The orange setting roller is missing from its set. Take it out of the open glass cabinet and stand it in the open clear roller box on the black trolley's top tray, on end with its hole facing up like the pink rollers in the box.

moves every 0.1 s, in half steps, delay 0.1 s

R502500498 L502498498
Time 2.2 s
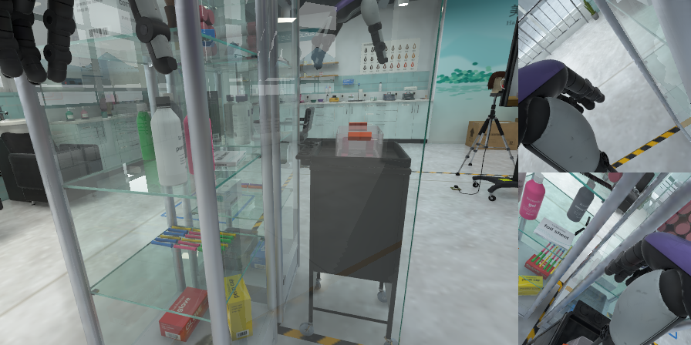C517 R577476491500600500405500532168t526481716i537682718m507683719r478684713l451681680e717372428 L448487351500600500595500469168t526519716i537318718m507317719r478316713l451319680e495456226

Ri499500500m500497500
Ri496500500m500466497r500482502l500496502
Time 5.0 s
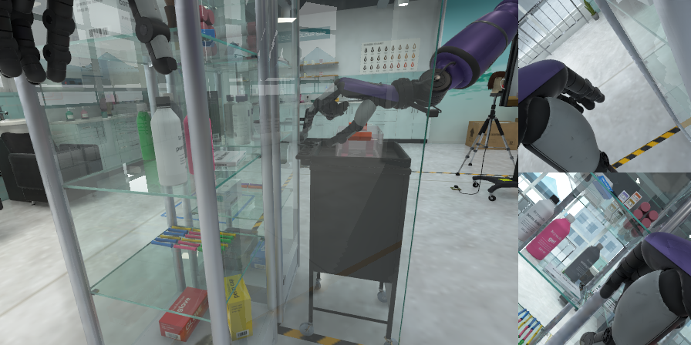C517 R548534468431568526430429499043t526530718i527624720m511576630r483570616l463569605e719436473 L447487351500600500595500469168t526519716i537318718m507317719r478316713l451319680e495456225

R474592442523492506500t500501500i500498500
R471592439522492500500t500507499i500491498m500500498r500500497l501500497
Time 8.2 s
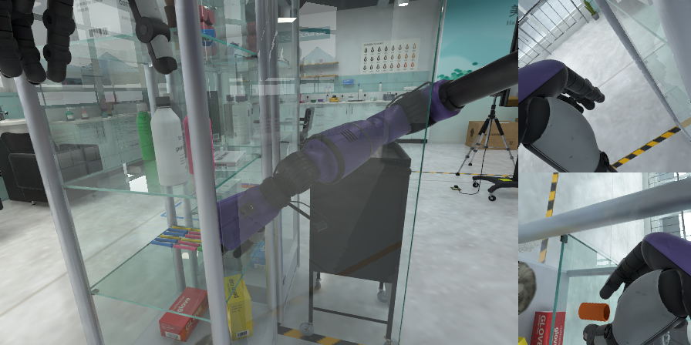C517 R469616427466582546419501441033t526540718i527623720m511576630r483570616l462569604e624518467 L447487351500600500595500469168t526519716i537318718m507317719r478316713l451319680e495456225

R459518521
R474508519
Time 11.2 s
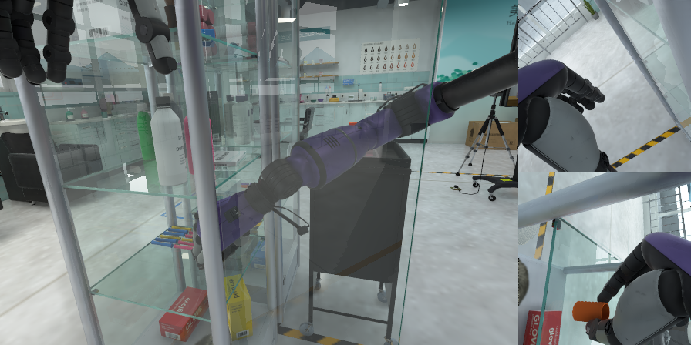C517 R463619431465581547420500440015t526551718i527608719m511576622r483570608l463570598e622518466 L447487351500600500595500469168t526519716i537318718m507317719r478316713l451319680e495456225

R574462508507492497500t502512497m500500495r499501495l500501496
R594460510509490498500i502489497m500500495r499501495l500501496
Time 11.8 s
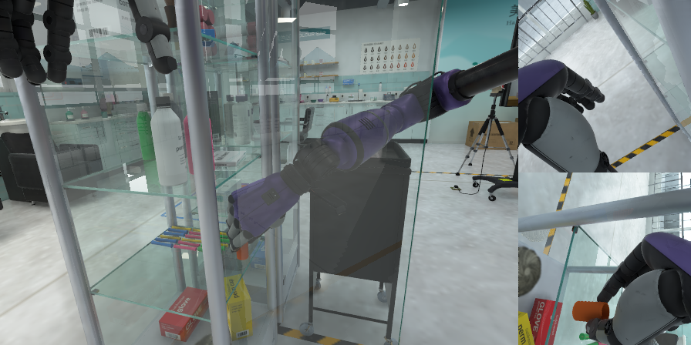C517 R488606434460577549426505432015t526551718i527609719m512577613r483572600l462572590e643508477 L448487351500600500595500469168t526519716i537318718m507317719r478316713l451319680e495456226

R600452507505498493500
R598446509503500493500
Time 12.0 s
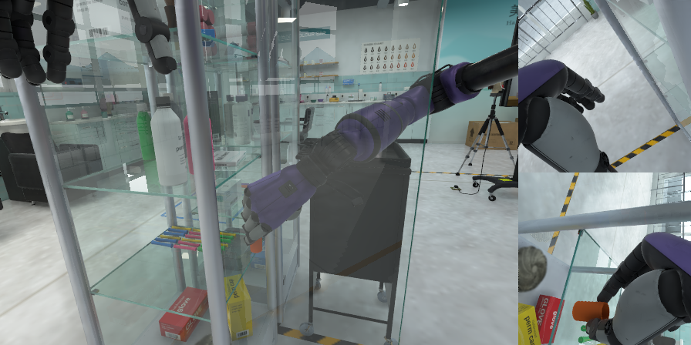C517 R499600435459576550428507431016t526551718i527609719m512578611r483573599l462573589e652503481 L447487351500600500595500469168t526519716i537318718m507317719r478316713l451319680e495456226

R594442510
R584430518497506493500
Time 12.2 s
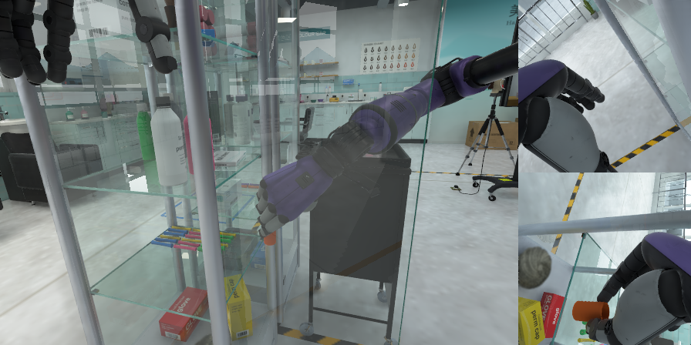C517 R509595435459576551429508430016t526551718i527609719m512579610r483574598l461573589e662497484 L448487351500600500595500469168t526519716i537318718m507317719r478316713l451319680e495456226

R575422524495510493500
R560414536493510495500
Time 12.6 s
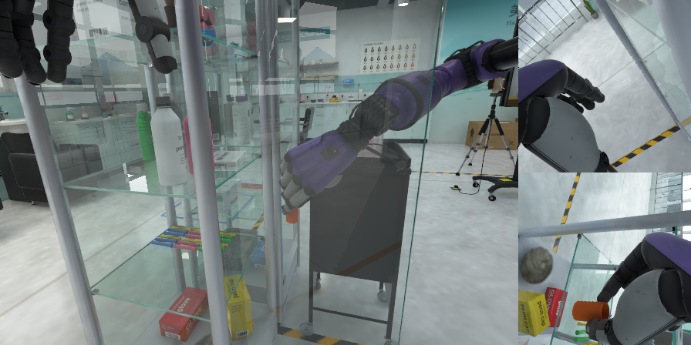C517 R525578440461577550427506432016t526551718i527609719m512579610r483574598l461573589e680485486 L448487351500600500595500469168t526519716i537318718m507317719r478316713l451319680e495456226

R543408553495502493500
R542408557499498494500
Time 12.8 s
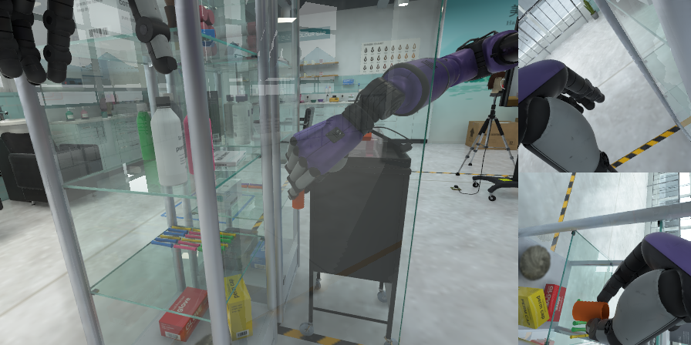C517 R530569445462579548426505433016t526551718i527609719m512579610r483574598l461573589e688478486 L448487351500600500595500469168t526519716i537318718m507317719r478316713l451319680e495456226

R539410560501496494500
R539410562501498496500
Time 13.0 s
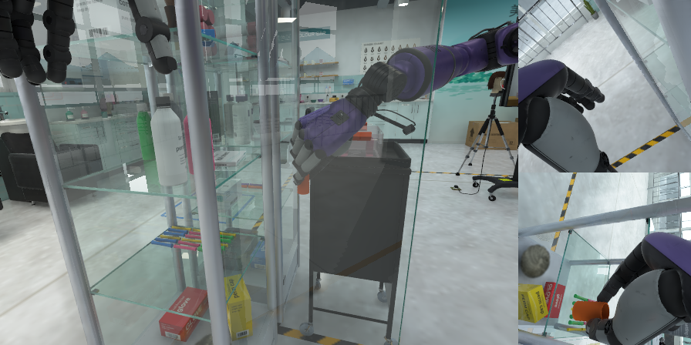C517 R535559451462580547427506432016t526551718i527609719m512579610r483574598l461573589e697472485 L447487351500600500595500469168t526519716i537318718m507317719r478316713l451319680e495456226

R537412564499500496500
R537412564499500496500
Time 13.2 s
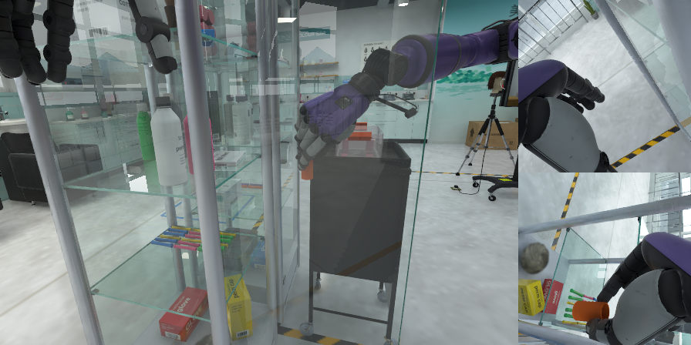C517 R539549457462580547429506430016t526551718i527609719m512579610r483574598l461573589e705468483 L448487351500600500595500469168t526519716i537318718m507317719r478316713l451319680e495456225

R538412566499500496500
R542414569498500498500
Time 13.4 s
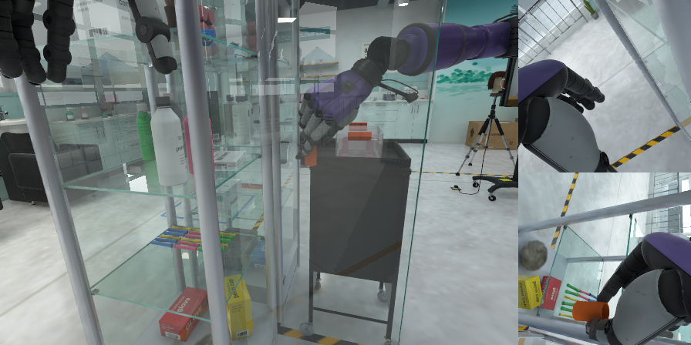C517 R543540463462580545430506429016t526551718i527609719m512579610r483574598l461573589e711465481 L448487351500600500595500469168t526519716i537318718m507317719r478316713l451319680e495456225

R544418569498498498500e513504496
R547422572499498496500e509508498
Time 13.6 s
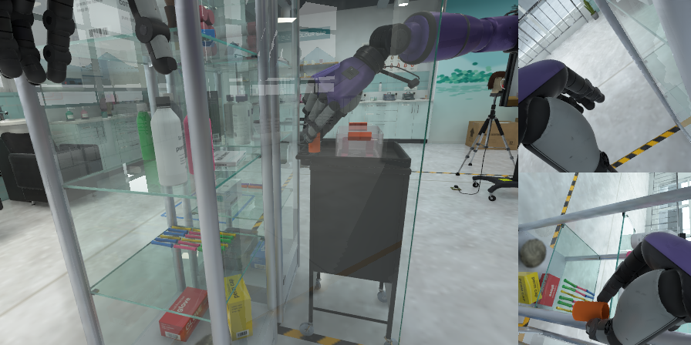C517 R547531470461581544430506428016t526551718i527609719m512579610r483574598l461573589e718462478 L447487351500600500595500469168t526519716i537318718m507317719r478316713l451319680e495456225

R552420577499496496500
R556424578497496495500
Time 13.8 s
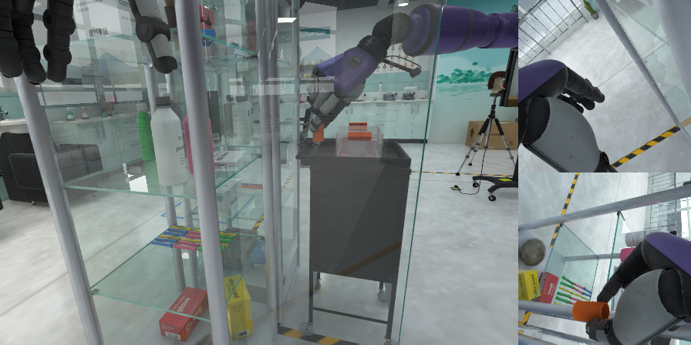C517 R552523477460581543432506427016t526551718i527609719m512579610r483574598l461573589e723462476 L448487351500600500595500469168t526519716i537318718m507317719r478316713l451319680e495456225

R559436576497494495500
R562444581497492493500
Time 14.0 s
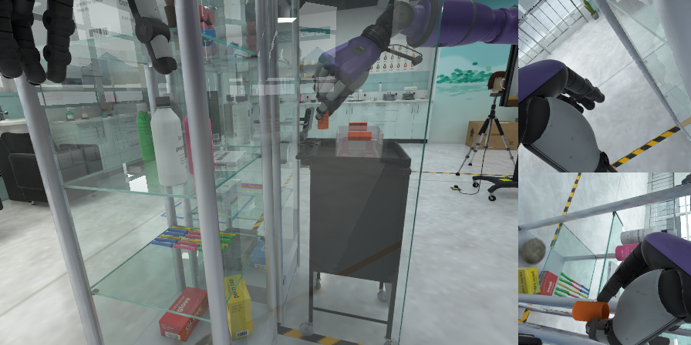C517 R558515485459582541434505425016t526551718i527609719m512579610r483574598l461573589e727461474 L448487351500600500595500469168t526519716i537318718m507317719r478316713l451319680e495456225

R565452586499490494500
R567462588500488492500
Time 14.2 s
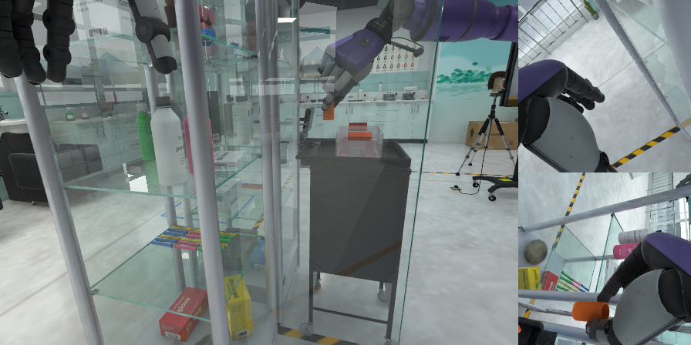C517 R564509494458582538438504422016t526551718i527609719m512579610r483574598l461573589e731461472 L447487351500600500595500469168t526519716i537318718m507317719r478316713l451319680e495456225

R573476587498486491500
R575494588496484491500e461514521
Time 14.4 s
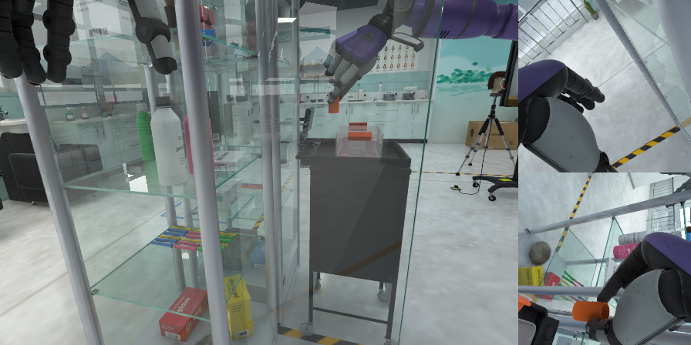C517 R571504503456583535443505418016t526551718i527609719m512579610r483574598l461573589e732461471 L448487351500600500595500469168t526519716i537318718m507317719r478316713l451319680e495456225

R577508588498484491500
R575524586498484491500
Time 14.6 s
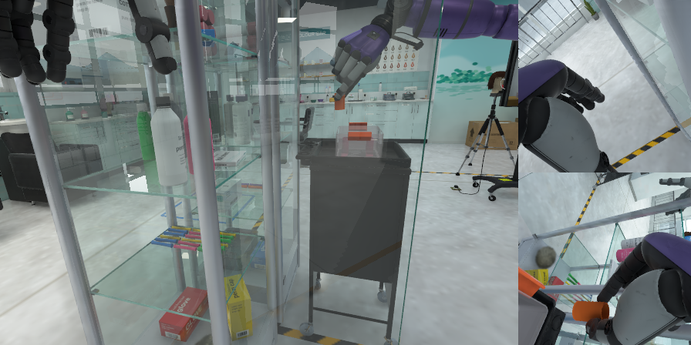C517 R579503511454584530449503414016t526551718i527609719m512579610r483574598l461573589e732462471 L447487350500600500595500469168t526519716i537318718m507317719r478316713l451319680e495456225

R576538580496484491500
R572546569497484493500
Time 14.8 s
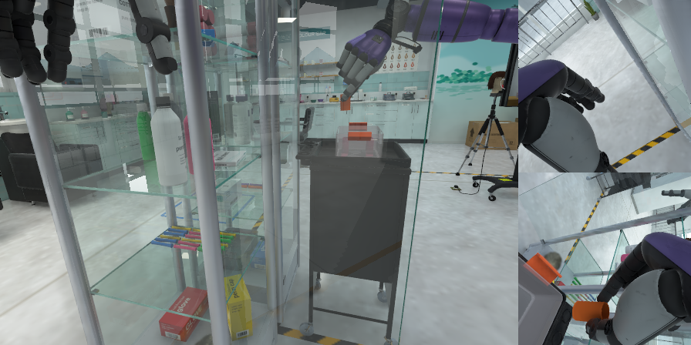C517 R587505520453584525456502410016t526551718i527609719m512579610r483574598l461573589e731463472 L448487351500600500595500469168t526519716i537318718m507317719r478316713l451319680e495456225

R566550559497486493500
R553542545500492492500
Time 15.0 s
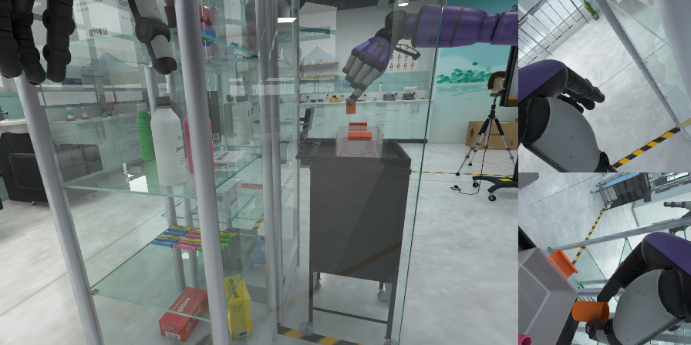C517 R595510527451585519463500407016t526551718i527609719m512579610r483574598l461573589e730463473 L447487351500600500595500469168t526519716i537318718m507317719r478316713l451319680e495456225

R537530528502496492500
R520516512
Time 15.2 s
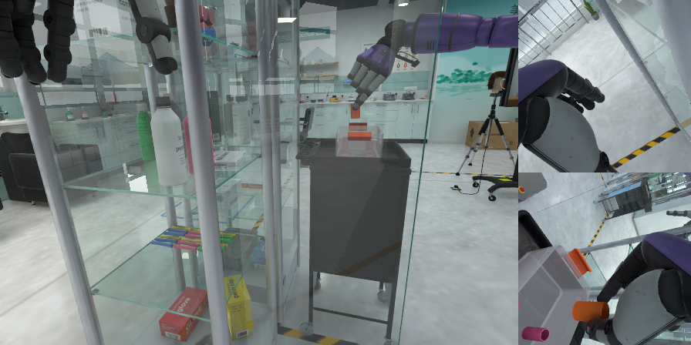C517 R601515533450585515468498405016t526551718i527609719m512579610r483574598l461573589e728463474 L448487351500600500595500469168t526519716i537318718m507317719r478316713l451319680e495456225

hold
Rt503513497i501490497r499501499
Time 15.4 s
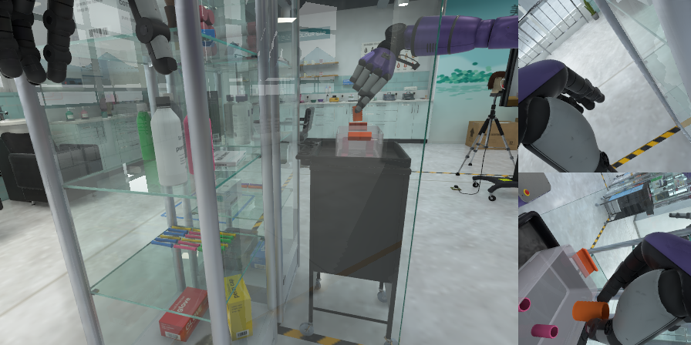C517 R603517534450585515469498405016t526551718i527609719m512579610r483574598l461573589e728463474 L447487351500600500595500469168t526519716i537318718m507317719r478316713l451319680e495456225

R502498498501500496500
R502498498500500498500
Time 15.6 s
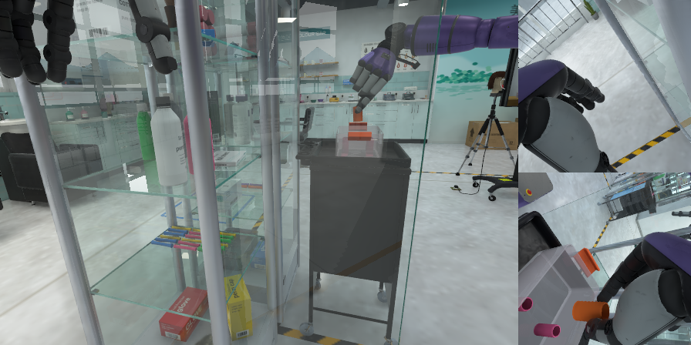C517 R603518534452586516468500405016t527551718i527609719m512579610r483575598l461573589e728463474 L448487351500600500595500469168t526519716i537318718m507317719r478316713l451319680e495456225

hold
hold
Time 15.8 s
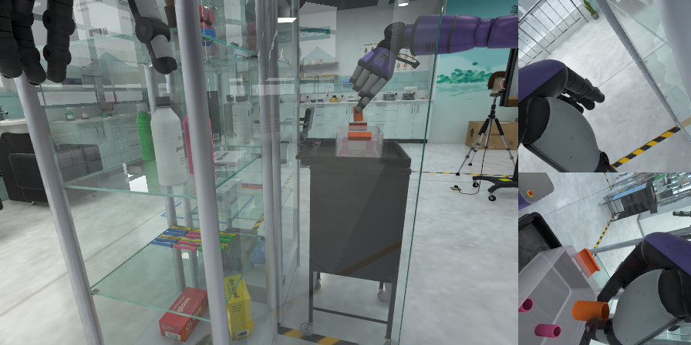C517 R604518534452587516468500405016t527551718i527609719m512579610r482575598l461573589e727463474 L447487351500600500595500469168t526519716i537318718m507317719r478316713l451319680e495456225

hold
R502496500
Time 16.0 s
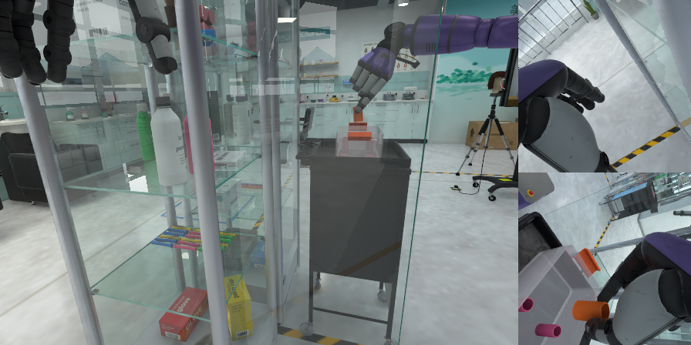C517 R603518534453587516468500405016t527551718i527609719m512579610r482575598l461573589e728463474 L448487351500600500595500469168t526519716i537318718m507317719r478316713l451319680e495456225

hold
hold
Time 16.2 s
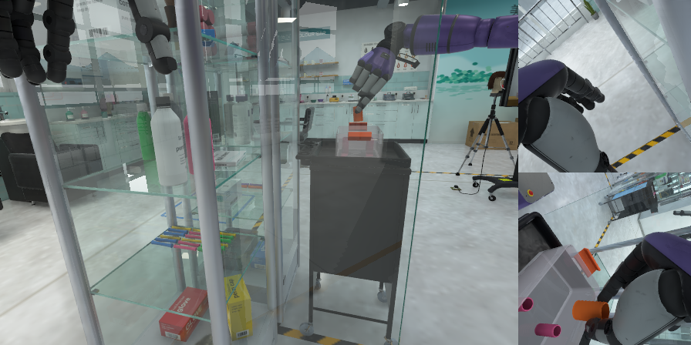C517 R603517534453587516468500405016t527551718i527609719m512579610r482575598l461573589e727463474 L448487351500600500595500469168t526519716i537318718m507317719r478316713l451319680e495456225

hold
R502514498t501512497i501490498l501500500
R502532498t501511497i501491498
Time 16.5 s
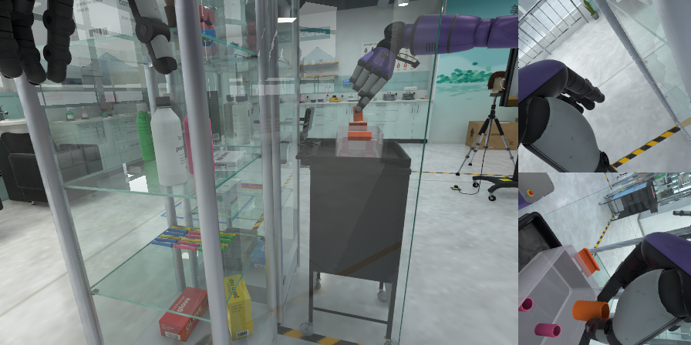C517 R603517534453587516468500405016t527551718i527609719m512579610r482575598l461573589e727463474 L447487351500600500595500469168t526519716i537318718m507317719r478316713l451319680e495456225

R502552498t501510498i501492498
R504564501t501509498
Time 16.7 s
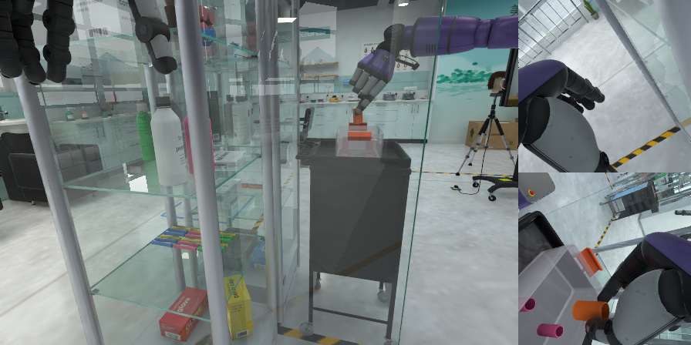C517 R603521534453587516468500405016t527552717i527610720m512579610r482575598l461573589e728463474 L448487351500600500595500469168t526519716i537318718m507317719r478316713l451319680e495456225

R504568499t501508498
R504568499i501492498
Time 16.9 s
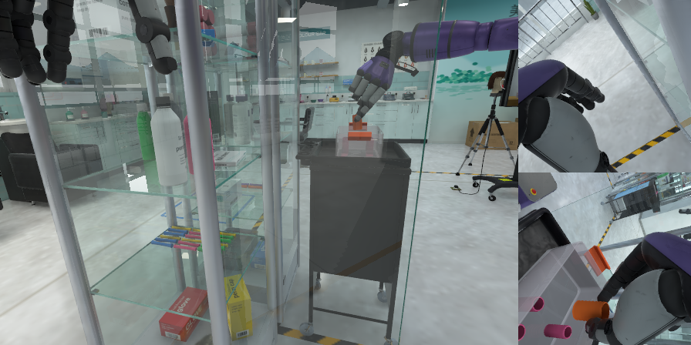C517 R603528534453587516468500405016t527552717i527610720m512579610r482575598l461573589e728463474 L448487351500600500595500469168t526519716i537318718m507317719r478316713l451319680e495456225

R502566498
R504566499i501493498
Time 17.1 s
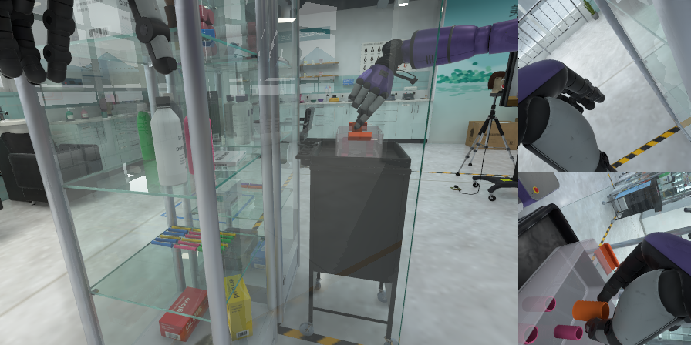C517 R603535534453587516468500405016t527551717i527609720m512579610r482575598l461573589e728463474 L448487351500600500595500469168t526519716i537318718m507317719r478316713l451319680e495456225

R504560499
R504550499
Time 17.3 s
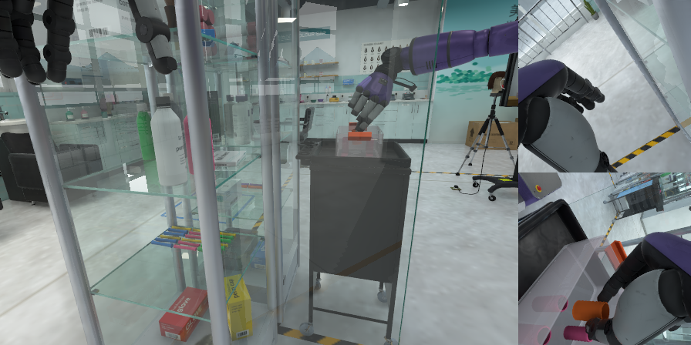C517 R603543534453587516468500405016t527551717i527610720m512579610r482575598l461573589e727463474 L447487351500600500595500469168t526519716i537318718m507317719r478316713l451319680e495456225

R504536499t500507499
R502522498
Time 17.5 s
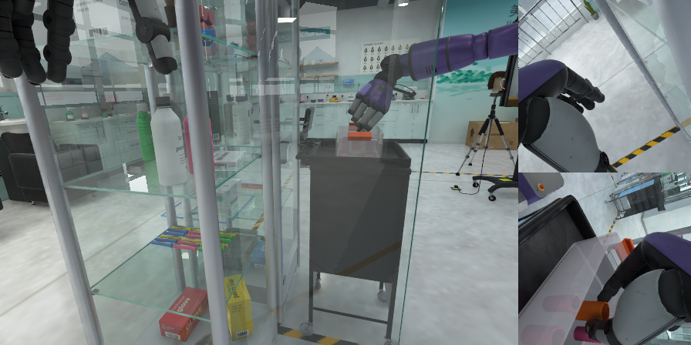C517 R604550534452587516468500405016t527552717i527610719m512579610r482575598l461573589e727463474 L448487351500600500595500469168t526519716i537318718m507317719r478316713l451319680e495456225

R505512497
R509506498
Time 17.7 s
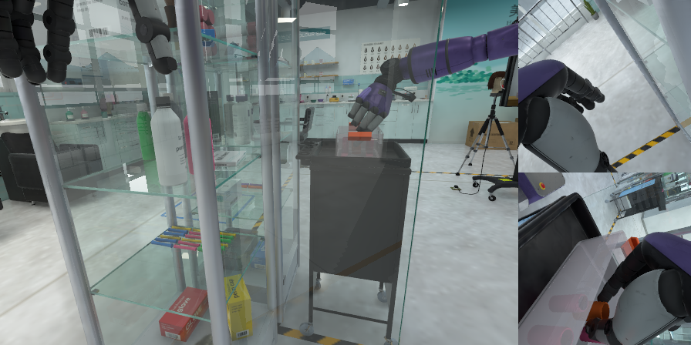C517 R603552534452586516468500405017t527551718i527610719m512579610r482575598l461573589e726463475 L448487351500600500595500469168t526519716i537318718m507317719r478316713l451319680e495456225

hold
R504502499
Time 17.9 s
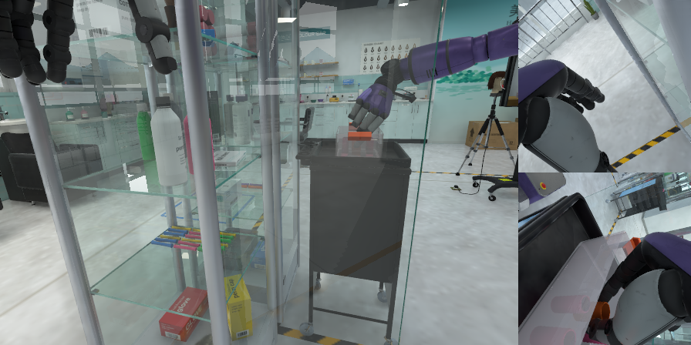C517 R604552534452586516468500405016t526551718i527609719m512579610r482575598l461573589e727463474 L448487351500600500595500469168t526519716i537318718m507317719r478316713l451319680e495456225

hold
hold
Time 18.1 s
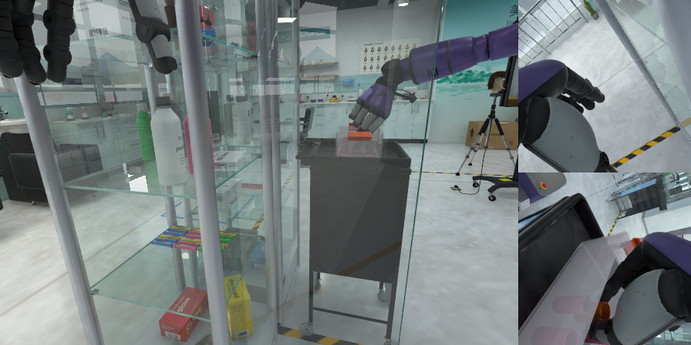C517 R604552534452586516468500405016t526551718i527609719m512579610r482575598l461573589e727463474 L447487351500600500595500469168t526519716i537318718m507317719r478316713l451319680e495456225

Rt501506499i500495499
Rt500502500i500498500
Rt500499500i500501500l500500501
Rt500498500i500502500l500500501
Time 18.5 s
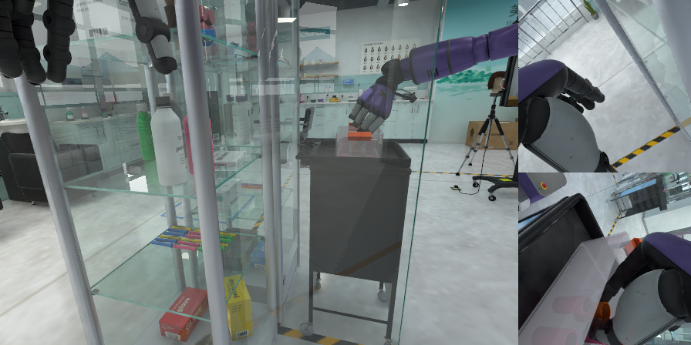C517 R604552534452586516468500405017t526551718i527610720m512578610r482575598l461573589e727463474 L448487351500600500595500469168t526519716i537318718m507317719r478316713l451319680e495456225

Rt500497500i500503500l501500500
Rt501496500i500504500l501500500
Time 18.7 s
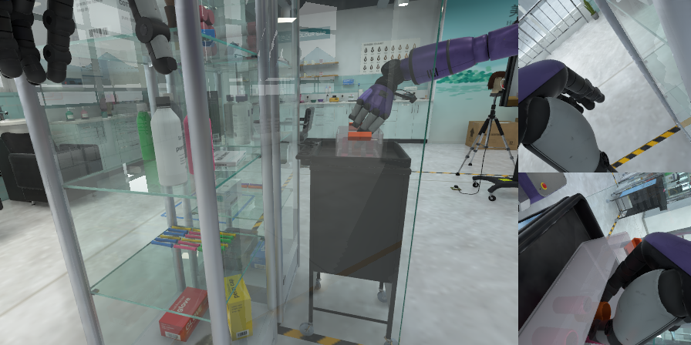C517 R604553534453587516468500405019t525549718i527611720m512579610r482575598l461573590e727463474 L447487351500600500595500469168t526519716i537318718m507317719r478316713l451319680e495456225

Rt501495500i500507500m500498509r501496505l501497506
Rm500499507r500496511l500499506
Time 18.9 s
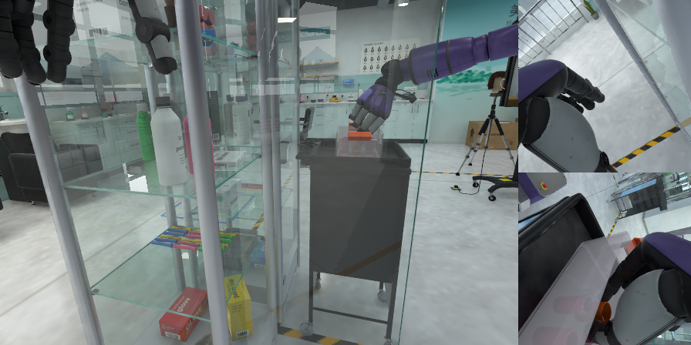C517 R604553534453587516468500405023t526547718i527614720m512578610r482575598l461573589e727463474 L447487351500600500595500469168t526519716i537318718m507317719r478316713l451319680e495456225

Rt500499500m499498513r500499509l501498506
Rm499501507r500499505l503496506
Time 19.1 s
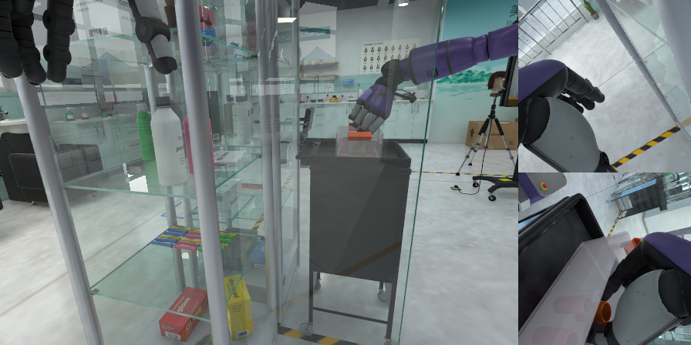C517 R604553534453587516468500405027t526544718i527619720m512577617r483571606l461571595e727463474 L448487351500600500595500469168t526519716i537318718m507317719r478316713l451319680e495456225

R502496498i499500500m499501507r500500504l502496506
R502482498m500500504l501499507
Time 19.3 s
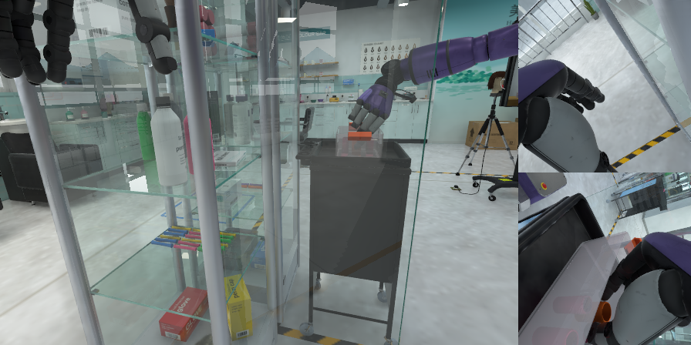C517 R604553534453587516468500405027t526545718i527620720m511577623r483571609l463568598e727463474 L447487351500600500595500469168t526519716i537318718m507317719r478316713l451319680e495456225

R502466500m500500504r500500504l500500503
R502446500m500500504r500500504l501501503e480510510
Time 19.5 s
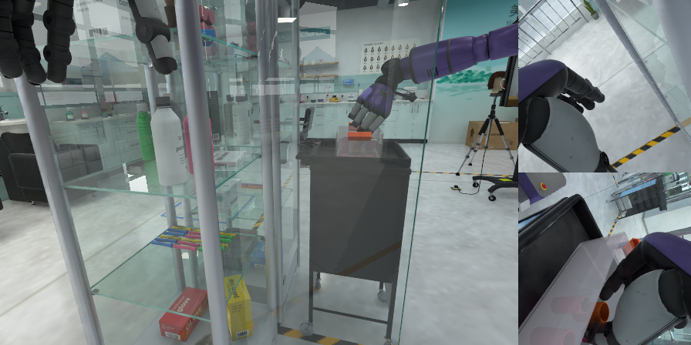C517 R604551534453587516468500405027t526545718i526620720m511576626r483571611l463568602e727463474 L447487351500600500595500469168t526519716i537318718m507317719r478316713l451319680e495456225

R502432498m500500504
R502418498r500500503
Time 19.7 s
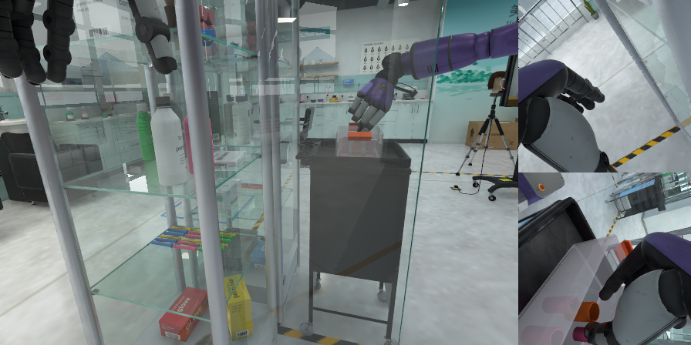C517 R604544534452586516468500405027t526545718i526620720m511576628r483571614l463568604e728463474 L447487351500600500595500469168t526519716i537318718m507317719r478316713l451319680e495456225

R502408498
R502404498
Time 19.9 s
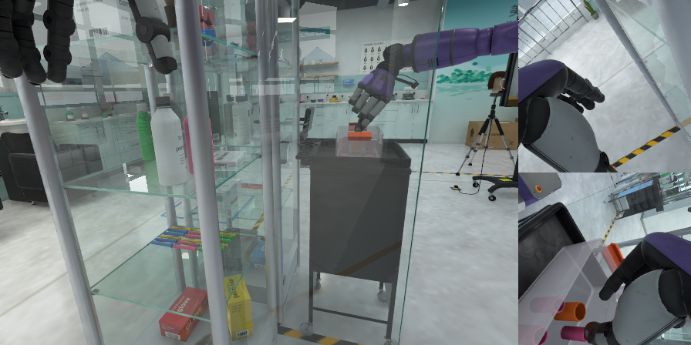C517 R605533534453586517468501405027t526545718i526620720m511576630r483571616l463568604e729463473 L448487351500600500595500469168t526519716i537318718m507317719r478316713l451319680e495456225

R502406498
R502418500
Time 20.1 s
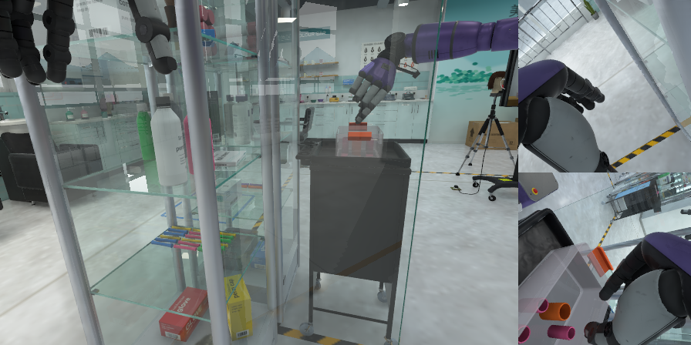C517 R605525534453586516468500405027t526545718i526620720m511576630r483571616l463569604e729463473 L447487351500600500595500469168t526519716i537318718m507317719r478316713l451319680e495456225

R500430500
R500450500
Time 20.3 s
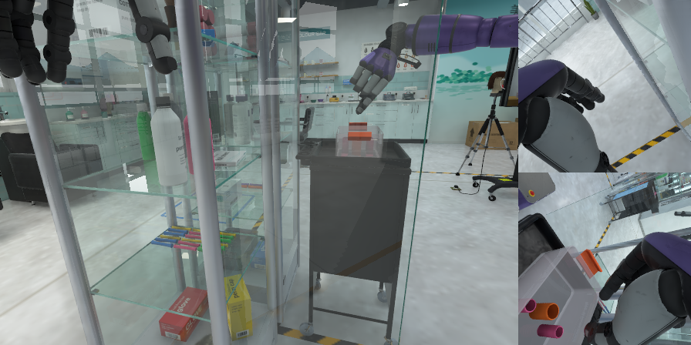C517 R605516534453587516468500405027t526545718i526620720m511576630r483571616l463569604e729462473 L448487351500600500595500469168t526519716i537318718m507317719r478316713l451319680e495456225

R500466500
R500484498i501499500m499500500
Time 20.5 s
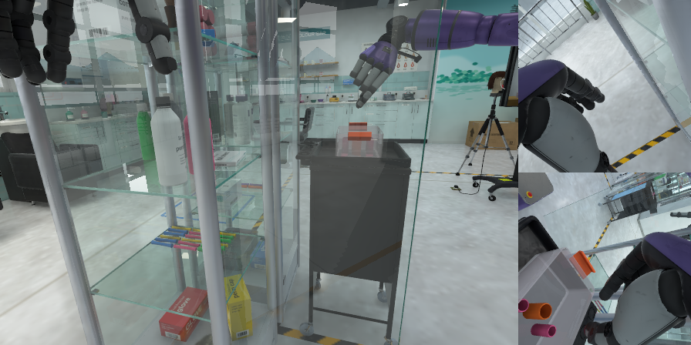C517 R605511534453587516468500405027t526545718i526620720m511576630r483571616l463569604e728462474 L447487351500600500595500469168t526519716i537318718m507317719r478316713l451319680e495456225

R500494498
hold
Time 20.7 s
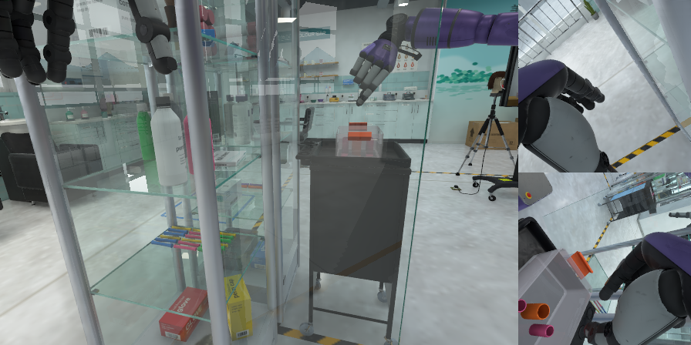C517 R605510534453587516468500405027t526545718i527620720m511576630r483571616l463569604e727462474 L448487351500600500595500469168t526519716i537318718m507317719r478316713l451319680e495456225

hold
hold
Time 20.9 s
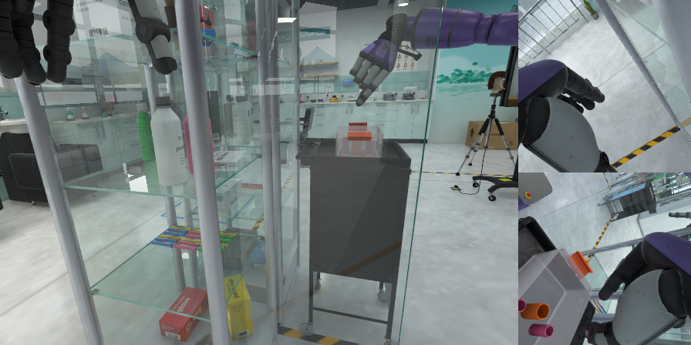C517 R604510534453587516468500405026t526545718i528619720m510576630r483571616l463569604e727462474 L447487351500600500595500469168t526519716i537318718m507317719r478316713l451319680e495456225

hold
hold
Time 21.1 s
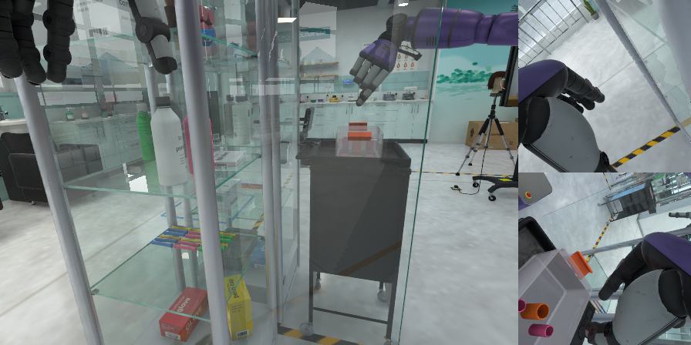C517 R604510534453587516468500405026t526545718i528619720m510576630r483571616l463569604e727462474 L448487351500600500595500469168t526519716i537318718m507317719r478316713l451319680e495456225

hold
hold
